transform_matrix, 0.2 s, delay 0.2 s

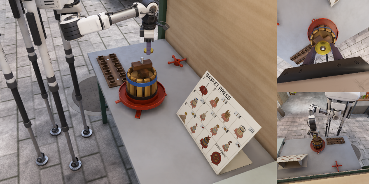R 687 -158 1095, 0 0 -100, 8 -100 0, 49. Base. Camera 782 -1337 1798, -10 76 -64, 99 12 -1
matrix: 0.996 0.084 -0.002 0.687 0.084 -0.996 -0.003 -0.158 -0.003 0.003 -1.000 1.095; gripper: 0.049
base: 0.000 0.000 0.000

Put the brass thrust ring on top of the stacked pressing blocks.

matrix: 0.996 0.084 -0.003 0.680 0.084 -0.996 -0.002 -0.150 -0.003 0.001 -1.000 1.081; gripper: 0.039
